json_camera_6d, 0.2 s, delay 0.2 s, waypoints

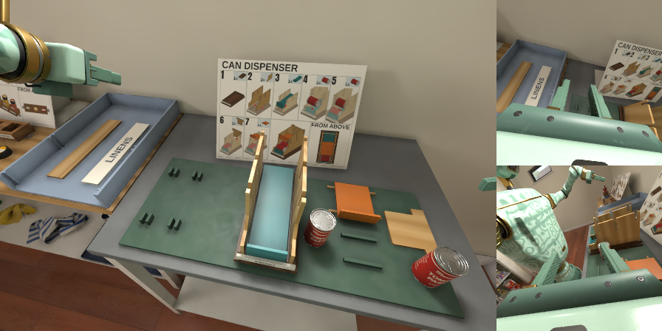R 380 55 303, -99 12 8, -1 -60 80, 76. L -276 -167 410, 15 -19 97, 98 14 -13, 36. Base. Camera 508, 0 -69 -73
{"right": {"position": [0.380, 0.055, 0.303], "rotation": [-0.146, -0.788, -0.598, -0.006, -0.604, 0.797], "gripper": 0.076}, "left": {"position": [-0.276, -0.167, 0.410], "rotation": [0.107, -0.972, -0.208, 0.983, 0.136, -0.127], "gripper": 0.036}, "base": [0.000, 0.000, 0.000]}

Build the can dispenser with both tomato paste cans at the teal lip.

{"right": {"position": [0.449, 0.112, 0.325], "rotation": [-0.066, -0.730, -0.681, 0.108, -0.683, 0.722], "gripper": 0.076}, "left": {"position": [-0.276, -0.167, 0.411], "rotation": [0.106, -0.974, -0.198, 0.982, 0.134, -0.135], "gripper": 0.036}, "base": [-0.001, -0.001, 0.000]}
